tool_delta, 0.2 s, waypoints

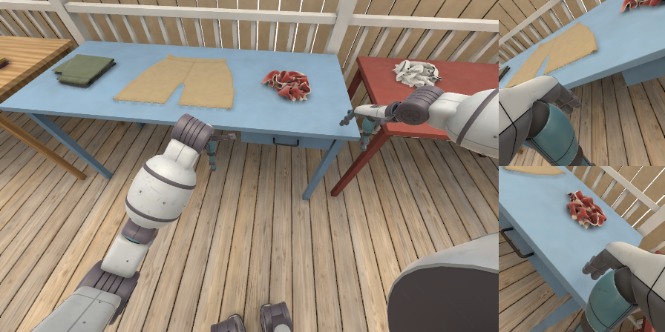R 428 560 542, 0 100 0, -25 0 97, 119, tips 21 -14 152, 30 130 154, 6 130 155. L -152 574 457, 0 100 0, 25 0 -97, 119, tips 21 13 152, 30 -130 154, 6 -130 154. Base. Head -15 56. Camera 1417, 0 83 56, 100 0 0

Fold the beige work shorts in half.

hold
